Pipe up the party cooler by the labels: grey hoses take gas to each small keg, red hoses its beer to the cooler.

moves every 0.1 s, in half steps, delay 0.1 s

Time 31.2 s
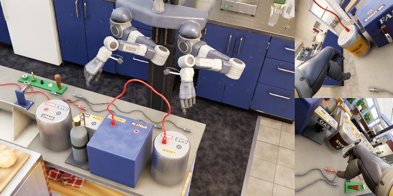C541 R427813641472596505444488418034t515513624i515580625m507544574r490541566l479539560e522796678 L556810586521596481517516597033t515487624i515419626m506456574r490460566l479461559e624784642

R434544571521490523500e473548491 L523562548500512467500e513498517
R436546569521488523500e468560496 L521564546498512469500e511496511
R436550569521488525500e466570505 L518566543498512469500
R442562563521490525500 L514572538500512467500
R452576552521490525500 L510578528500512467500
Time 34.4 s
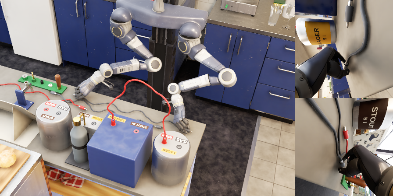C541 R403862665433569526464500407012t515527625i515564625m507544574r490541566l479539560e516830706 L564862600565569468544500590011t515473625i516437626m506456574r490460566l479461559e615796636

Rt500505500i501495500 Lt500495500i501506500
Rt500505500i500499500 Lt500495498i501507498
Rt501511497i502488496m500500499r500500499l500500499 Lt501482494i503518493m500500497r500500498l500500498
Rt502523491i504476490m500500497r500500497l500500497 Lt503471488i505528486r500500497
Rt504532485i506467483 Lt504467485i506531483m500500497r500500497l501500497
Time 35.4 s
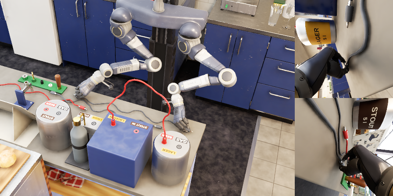C541 R403862665433569526464500407004t515533624i516559625m507544568r490540561l479540555e516830706 L564862600565569468544500590005t515469624i516442625m507456568r490460560l480461554e615796636

R496458493m500500497r500501497l500500498 L499462498501500502500
R500436484493504496500 L502442491500498506500m500500497r500499498l500499498
R502424477485510490500m500500497 L503426487501494512500e524460512
R507426471479514485500m500501498r499501498l500501499 L507424481501490520500e533458524
R509432471475518484500 L511430478501490527500m500499498r499499499l500499499e542466541
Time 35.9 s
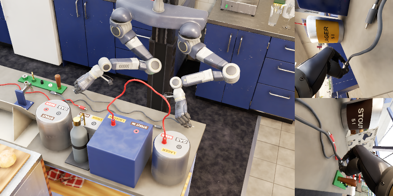C541 R404846659440576523458494409004t515533624i516559625m507544564r490541557l479540552e515824693 L565846596559575471540504592005t515469624i516442625m507456564r491459557l479460552e621788640

R511434472473518484500 L513434478502488531500e541474547
R511434472473518482500t505532485m500500499r500502499l500501499 L513434478502488531500e535478545
R511436472473518482500 L513434478502488531500r500498499l500499500e530484544
R509436473473518482500 L512436476502488531500e525484539
R511436472475518482500 L512436476500488531500
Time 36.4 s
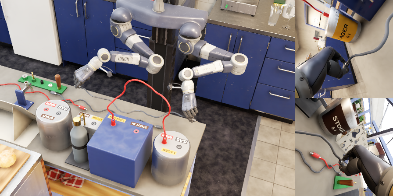C541 R409828650457590510441480422004t515533624i516560625m507545563r490543556l478541551e517805677 L568829590537590478527512596005t515469624i516442625m507455562r490457556l478458551e630782652

R511438472475518482500 L512436476500488531500
R511438470473518482500e505426478 L510438475502488531500
R510440468473518482500e502430483 L508440475501488529500
R510442466475518482500e501438487 L504440474501488529500
R509444464475518482500e497446490 L501442471502488531500
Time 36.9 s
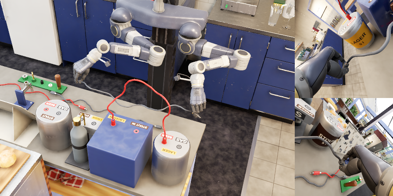C541 R413811640474596493424475439004t515533624i516560625m507545562r490543556l478541551e518785671 L569813582512598483512516598005t515469624i516442625m507455562r490457556l478458551e633781657

R511446462473518482500e503452497 L498444469502488531500
R511448462473518482500 L496446470502490531500
R512450458473518482500 L493448467500488531500
R513456455473518482500 L490452463501488529500
R519464447473518482500 L487458460501488529500e487498474
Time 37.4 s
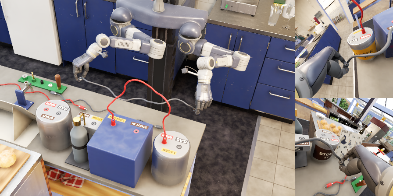C541 R416798628486596474412476458004t515533624i516560625m507545562r490543556l478541551e518776670 L567800574487598484497516599005t515469624i516442625m507455562r490457556l478458551e632781655

R523474440475516482500 L484466455502488531500
R530488432475516482500 L484476446502488531500
R536500424473518482500e508514508 L480486439500488531500
R540514417473518482500e508522508 L476496434500488531500
R541522415475518484500e503532503 L475504430501488529500
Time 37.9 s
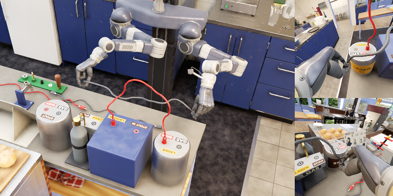C541 R426795605496587451403485481004t515533624i516560625m507545562r490543556l478541551e520777672 L561793556459589483481510598005t515469624i516442625m507455562r490457556l478458551e625784644

R543528414477516483500e503536503 L474512424501488529500
R544530416477514485500t506531486e498534501 L471516421499488529500
R541530421477514485500 L472518425499488527500
R537526428479514485500 L474518432500490525500
R529518445482512488500 L478512450501492518500t505467486e469510475
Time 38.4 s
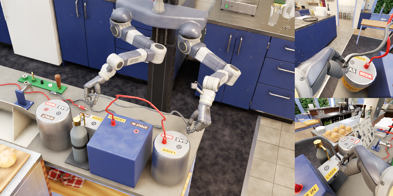C541 R439803581500576435400497497004t516533624i516560625m507545562r490543556l478541551e518786671 L553797534438576479469502595005t515469624i516442625m507455562r490457556l478458551e614791633

R519512464488508493500 L485508467499494513500
R510504485 L494500485498496507500
R502500499498500499500 L498498501
hold
hold
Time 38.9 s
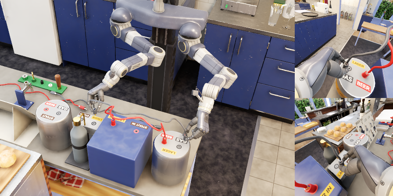C541 R442805576500572431400500500004t516533624i516560625m507545562r490543556l478541551e517788671 L551798529435572477466500594005t515469624i516442625m507455562r490457556l478458551e611791631

L499498502
hold
R499498502
hold
hold
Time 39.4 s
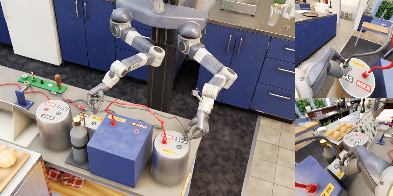C541 R442805576500572431400500500004t516533624i516560625m507545562r490543556l478541551e517788671 L551798529435572477466500594005t515469624i516442625m507455562r490457556l478458551e611791631

hold
hold
hold
hold
hold
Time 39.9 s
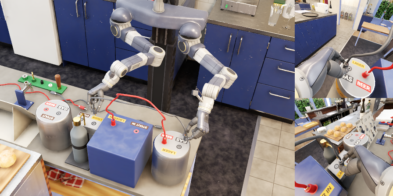C541 R442805576500572431400500500004t516533624i516560625m507545562r490543556l478541551e517788671 L551798529435572477466500594005t515469624i516442625m507455562r490457556l478458551e611791631

R497500488 L487500497
R497504474499500502500 L477502492499500502500
R495508466497502505500 L472504489
R494508469 L475508490497500503500
R496508478e484500488 L482508494
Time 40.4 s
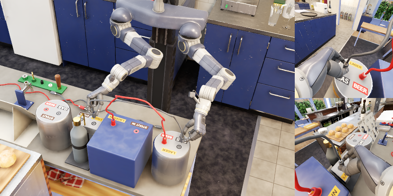C541 R441806568498571430400498501004t516533624i516560625m507545562r490543556l478541551e513791667 L546800526433571476466501594005t515469624i516442625m507455562r490457556l478458551e608792629

R499508490498500501500 L489506499
R501508498 L494506502
R499508502 L499508502
R497508503 L499508502
R497508503 L499508502
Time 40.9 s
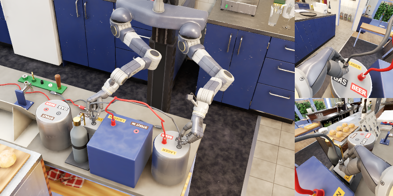C541 R441809566497571429400497501004t516533624i516560625m507545562r490543556l478541551e512792667 L545802525433570475466501594005t515469624i516442625m507455562r490457556l478458551e607794628

R499508504 L499506504
R499506504 L499502504
L499500504
R499500502
hold
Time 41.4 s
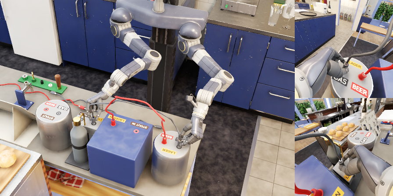C541 R441810566497571429400497501004t516533624i516560625m507545562r490543556l478541551e512793667 L545804525433570475466501594005t515469624i516442625m507455562r490457556l478458551e607795628

hold
hold
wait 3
L497498505
hold
Lt506467485
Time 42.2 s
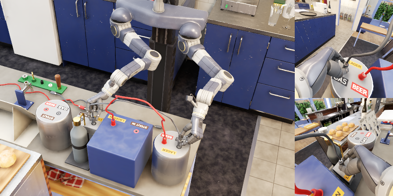C541 R441811566497571429400497501004t517533624i516560625m507545562r490543556l478541551e512793667 L545804525433570475466501594005t515469624i516442625m507455562r490457556l478458551e607795629

hold
hold
R499504504 L499504502
R499510504 L499510504
R499516502 L497516505
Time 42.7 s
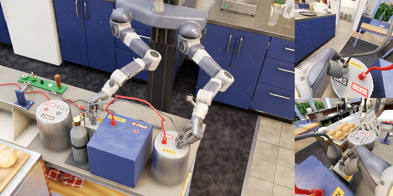C541 R441811567497571429400497501004t517533624i516560625m507545562r490543556l478541551e512793667 L545804525433570475466501594005t516468624i516442625m507455562r490457556l478458551e607796629

R501522502 L497522503e501504502
R500520500t502531486i506467483 L497522503e500502500
R500512500
R500504500 L495504503
R500498500 L495496503t503468486
